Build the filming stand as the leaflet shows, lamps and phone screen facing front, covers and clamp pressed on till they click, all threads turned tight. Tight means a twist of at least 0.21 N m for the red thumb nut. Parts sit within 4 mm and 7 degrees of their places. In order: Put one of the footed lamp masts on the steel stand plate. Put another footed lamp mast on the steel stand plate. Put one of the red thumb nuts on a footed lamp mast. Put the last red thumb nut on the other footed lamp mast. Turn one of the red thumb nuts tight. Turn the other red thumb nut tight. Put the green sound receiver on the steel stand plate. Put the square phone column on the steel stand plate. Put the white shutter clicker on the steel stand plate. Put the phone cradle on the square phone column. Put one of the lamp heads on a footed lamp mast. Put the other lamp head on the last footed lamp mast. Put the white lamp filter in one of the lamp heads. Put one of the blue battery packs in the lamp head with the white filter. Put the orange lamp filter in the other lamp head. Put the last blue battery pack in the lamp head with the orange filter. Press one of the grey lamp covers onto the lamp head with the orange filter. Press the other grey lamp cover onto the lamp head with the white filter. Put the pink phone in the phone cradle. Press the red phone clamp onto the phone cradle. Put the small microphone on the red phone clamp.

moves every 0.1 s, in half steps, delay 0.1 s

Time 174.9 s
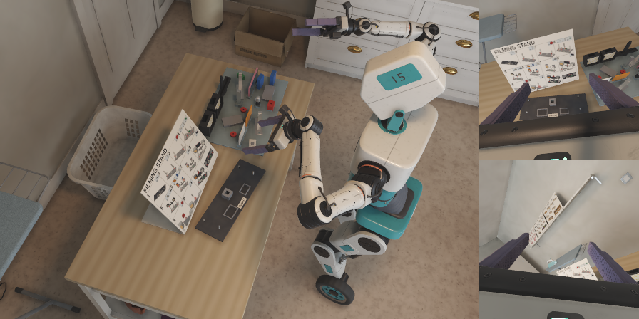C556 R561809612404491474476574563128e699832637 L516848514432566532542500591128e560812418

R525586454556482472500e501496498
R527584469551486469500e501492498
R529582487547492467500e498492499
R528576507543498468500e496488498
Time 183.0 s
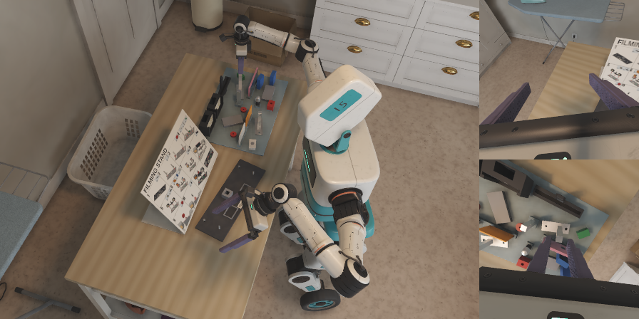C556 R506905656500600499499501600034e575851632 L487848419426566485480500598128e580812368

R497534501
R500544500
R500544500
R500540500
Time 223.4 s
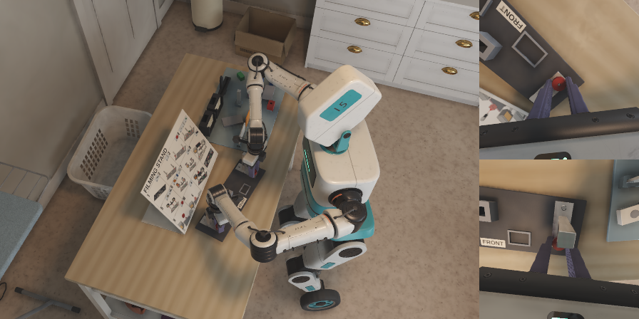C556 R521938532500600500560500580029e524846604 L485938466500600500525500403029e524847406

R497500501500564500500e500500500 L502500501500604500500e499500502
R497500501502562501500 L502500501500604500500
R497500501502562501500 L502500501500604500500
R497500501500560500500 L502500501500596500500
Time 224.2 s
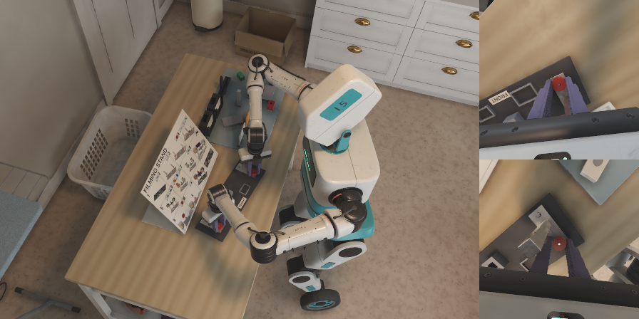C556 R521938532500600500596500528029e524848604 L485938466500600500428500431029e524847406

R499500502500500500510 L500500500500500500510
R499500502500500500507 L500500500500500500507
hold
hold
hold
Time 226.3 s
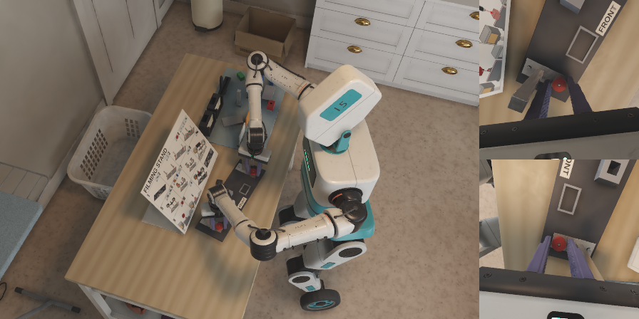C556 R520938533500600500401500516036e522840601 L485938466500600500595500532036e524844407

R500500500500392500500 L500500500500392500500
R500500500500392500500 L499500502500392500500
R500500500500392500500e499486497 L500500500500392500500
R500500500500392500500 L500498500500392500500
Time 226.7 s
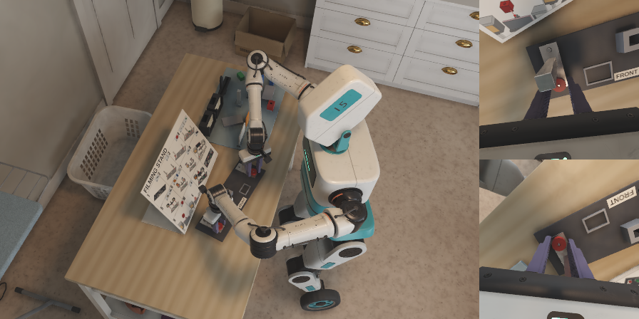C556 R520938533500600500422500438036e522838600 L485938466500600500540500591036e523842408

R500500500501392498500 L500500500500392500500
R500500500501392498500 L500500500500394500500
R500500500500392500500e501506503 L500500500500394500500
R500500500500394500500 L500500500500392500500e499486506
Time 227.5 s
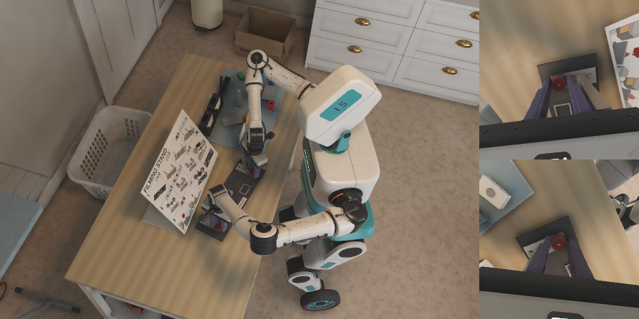C556 R521938532500600500568500426036e522836599 L485938466499600500406499534036e523838409

R500500500500392500500 L500500500501392498500e499484511
R500500500500416500500 L500500500500418500500
R500498500500460500500e499490497 L501500498500462500500
L500500500500490500500
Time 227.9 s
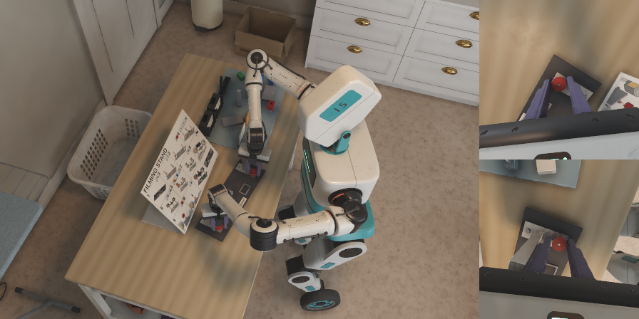C556 R521938532500600500597500476036e522834599 L485938466500600500403500477036e523836411

hold
R500502500500502500465 L500500500500500500464
hold
hold
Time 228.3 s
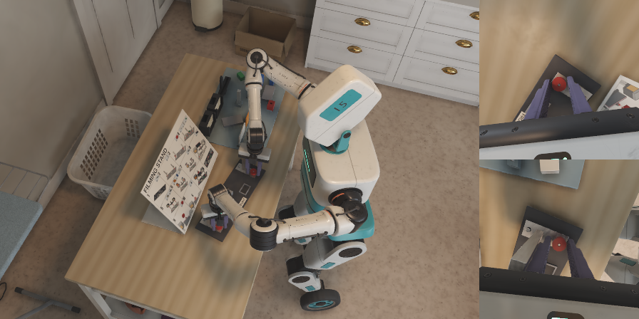C556 R520938533500600500597500476036e521834598 L485938466500600500403500476036e523836411

hold
hold
hold
R500500500500524500500 L500500500500526500500
R500500500500568500500 L500500500500570500500
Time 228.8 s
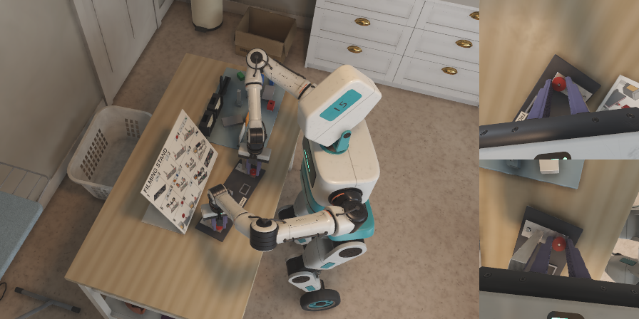C556 R521938533500600500596500474029e521835599 L485938466499600500402500478029e523836411

R500500500500598500500 L500500500500598500500
R500500500500606500500e502508505 L500500500500606500500
R500500500500608500500 L500500500500608500500
R500500500500608500500 L500500500500608500500
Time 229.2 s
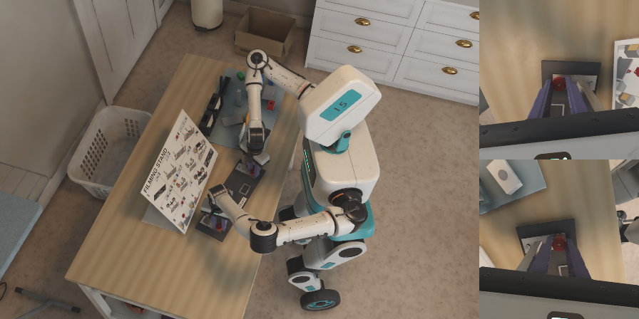C556 R521938532500600500555500416029e522837600 L485938466500600500413500549029e523839409

R500500500500608500500e502508505 L500500500500608500500
R500500500500608500500 L500500500500608500500
R500500500500610500500 L500500500500608500500
R500500500500610500500e502508505 L500500500499608502500
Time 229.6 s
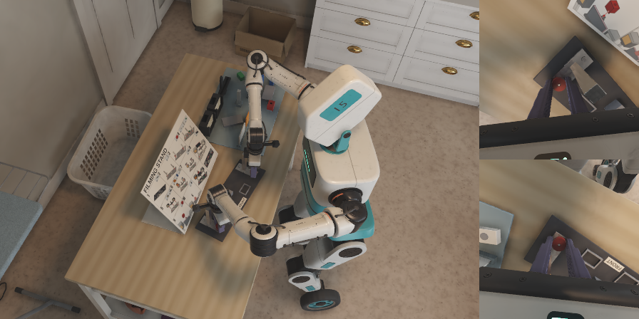C556 R521938532500600500476500403029e522840601 L485938466500600500477500597029e523841408

R500500500500608500500 L499500502499608502500
R500500500500608500500 L499500502500608500500
R500500500500608500500e502508505 L499500502500608500500
R500500500501608498500 L499500502500610500500
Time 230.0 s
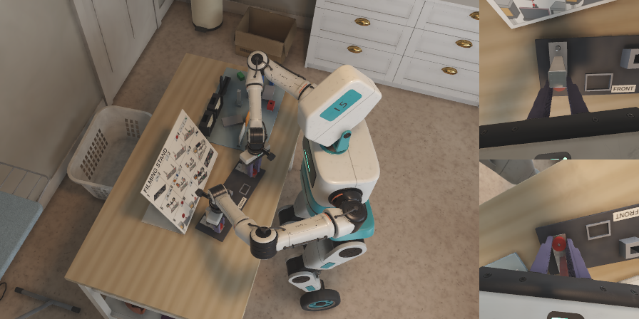C556 R521938532500600500412500453029e523842602 L485938466500600500555500583029e524843407

R500500500501608498500 L499500502500610500500e500502500
R500500500500608500500 L499500502500608500500
R500500500500608500500 L499500502500608500500
R500500500500608500500e502506505 L499500502500608500500
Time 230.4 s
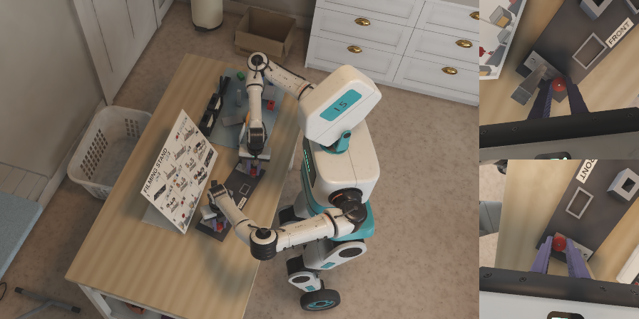C556 R521938532500600500405500532029e523845603 L485938466500600500599500515029e524845407

R500500500500608500500 L499500502500608500500
R500500500500608500500 L501500503502608501500
R500500500500610500500e503512504 L501500503502608501500
R500500500500608500500 L501500503500610500500
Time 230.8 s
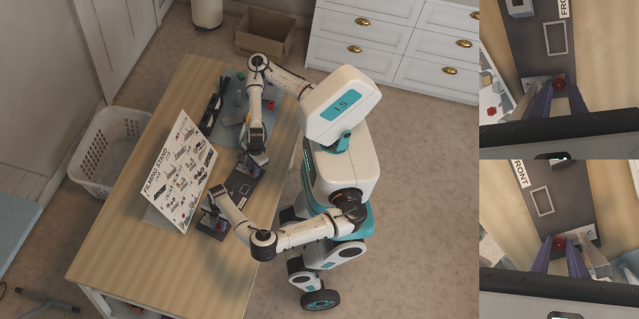C556 R521938533500600500460500591029e524847604 L485938466500600500578500438029e524846407

R500500500500608500500 L501500503500610500500e499502502
R500500500500608500500 L501500503500608500500
R500500500500608500500e501506503 L502500501500608500500
R500500500500608500500 L502500501502608501500
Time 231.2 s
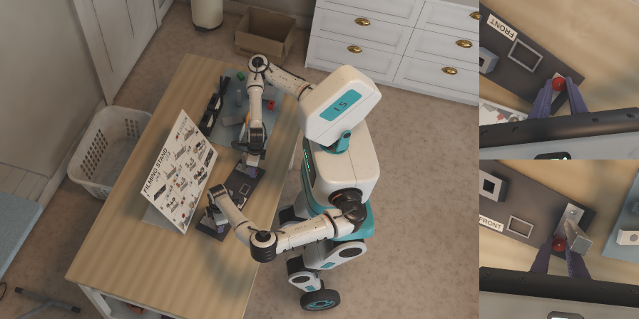C556 R521938533500600500540500592029e524849605 L485938466500600500507500400029e524847406

R500500500500608500500 L502500501500608500500
R500500500500610500500e503510504 L502500501500608500500e500498500
R500500500500584500500 L502500501500584500500
R500500500500540500500 L500500500500540500500
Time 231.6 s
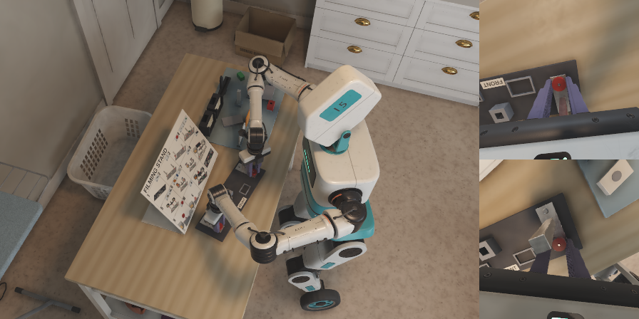C556 R521938533500600500594500535029e525851605 L485938466500600500433500425029e524847406

hold
hold
R500500500500500500510 L500500500500500500510
R500500500500500500507 L500500500500500500507
hold
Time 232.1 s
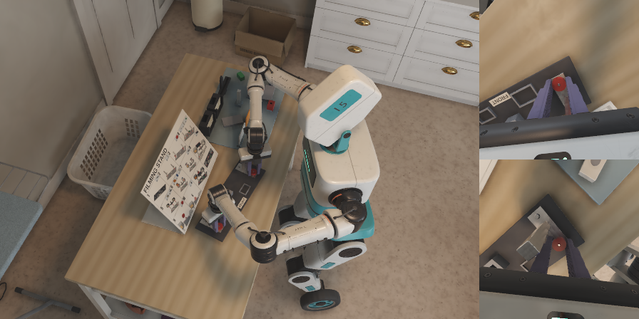C556 R521938533500600500597500525029e525852605 L485938466500600500426500432029e524847406

hold
hold
hold
R500500500500492500500 L500500500500492500500
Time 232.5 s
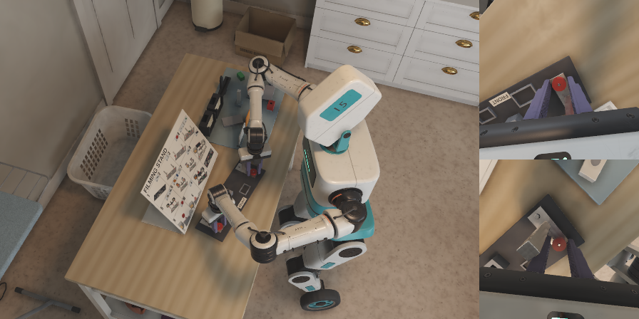C556 R520938533500600500597500525036e525852605 L485938466500600500426500432036e524847406

R500500500500454500500 L500500500500454500500
R500500500500414500500 L500500500500414500500
R500500500500396500500e495484496 L500500500500396500500
R500500500500392500500 L500500500500392500500
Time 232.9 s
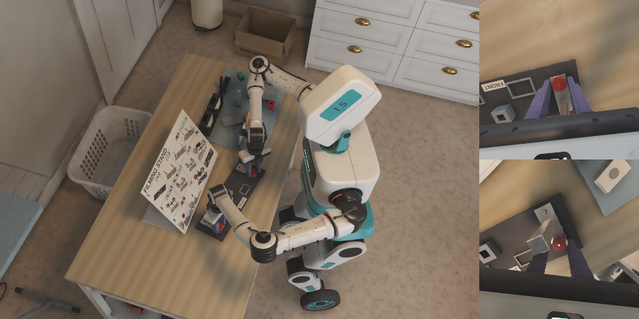C556 R521938533500600500577500564036e524850605 L485938466500600500462500407036e524847406

R500498500500392500500 L500500500500392500500e498494504
R500498500500392500500 L500500500500392500500
R499500502500392500500 L500500500502392501500
R500502500500392500500 L502502501503392499500e499496502
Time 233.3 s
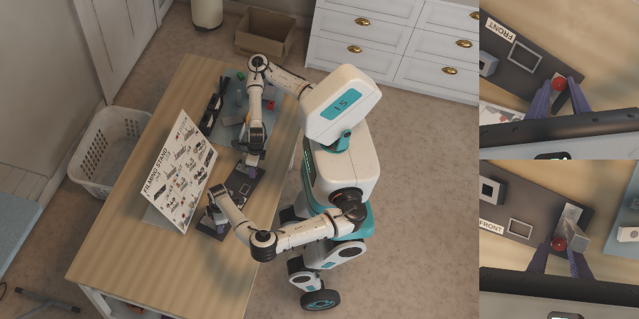C556 R521938533500600500505500600036e524847604 L485938466500600500543500410036e524846406

R500500500500392500500 L500500500501392498500
R500500500498392499500e499484497 L500498500500394500500
R500500500498392499500 L500498500500394500500
R500498500500394500500 L500500500500392500500e498494504
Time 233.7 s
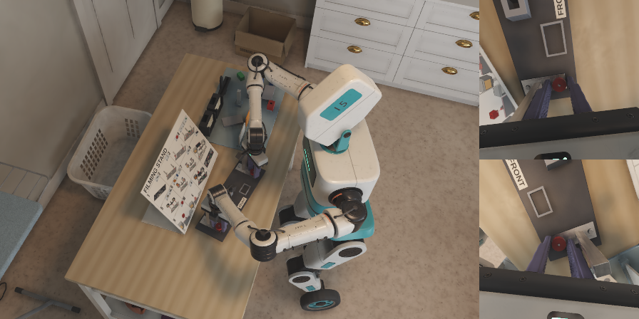C556 R520938533500600500430500571036e523845603 L485938466500600500595500469036e524845407

R500498500500394500500 L500500500500392500500
R500500500500392500500 L500502500500392500500
R500502500500392500500 L500502500500392500500e502490501
R500500500500392500500e499490497 L500498500500392500500
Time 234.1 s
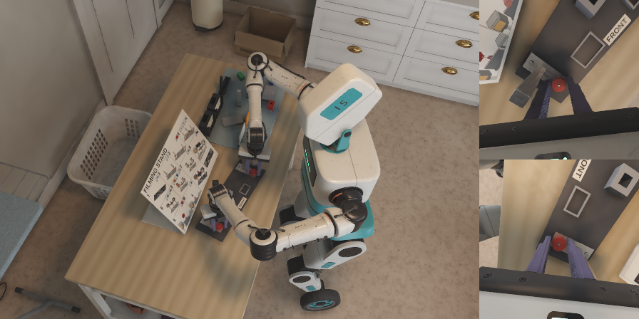C556 R520938533500600500400500497036e523843602 L485938466500600500587500549036e523844408

R500500500500392500500 L502498501500392500500
R500498500500392500500 L500498500500392500500
R500500500500392500500e498486495 L500502500500394500500
R500500500500392500500 L498500499500392500500
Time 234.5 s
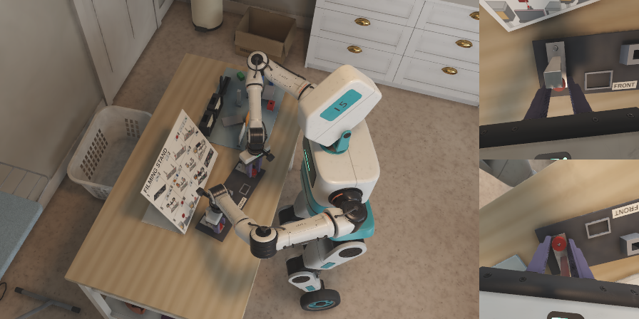C556 R521938533500600500434500425036e522840601 L485938466500600500523500597036e523842408

R500500500500392500500 L500500500500392500500
R500500500500394500500e498488495 L500500500500392500500
R500500500500394500500 L500500500500392500500
R500500500500392500500 L500500500500392500500e499486506
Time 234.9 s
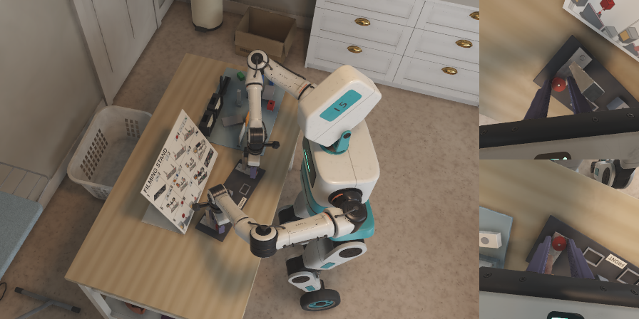C556 R520938533500600500510500401036e522838601 L485938466500600500444500583036e523841409

R500500500500392500500 L502500501500394500500
R500500500500392500500 L500500500500394500500
R500500500500392500500e497486487 L500500500500392500500
R500500500500400500500 L500500500500398500500
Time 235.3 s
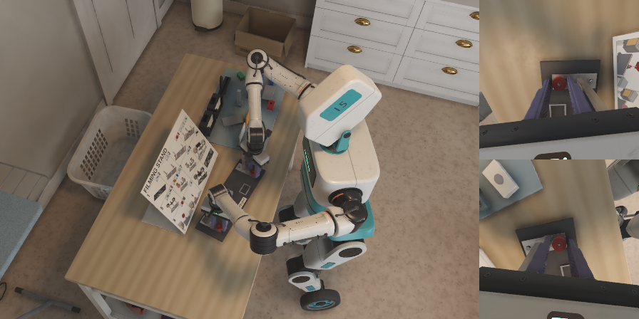C556 R521938533500600499580499440036e522835599 L485938466500600500401500516036e523838410

R499500502500438500500 L500500500501438498500
hold
L500500500500498500500
R500500500502500501465 L500500500500500500465
